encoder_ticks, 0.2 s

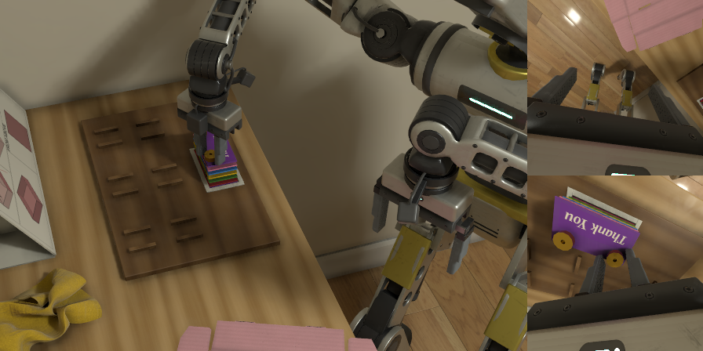R joints 36 105 -47 121 -85 75 -163, 293 -434 84, 0 0 -100, -6 100 0, 33. L joints 112 22 -85 94 -68 101 -105, 401 49 268, 0 0 -100, 0 -100 0, 110. Torso joints 351. Base. Camera 1176 400 1159, -57 -46 -68, -63 77 1
2460,3243,1510,3429,1083,2901,198,33,3323,2301,1082,3123,1272,3201,858,110,351,0,0,2048

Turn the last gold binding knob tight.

2460,3245,1509,3429,1084,2900,152,16,3323,2301,1082,3123,1272,3200,859,110,351,0,0,2048
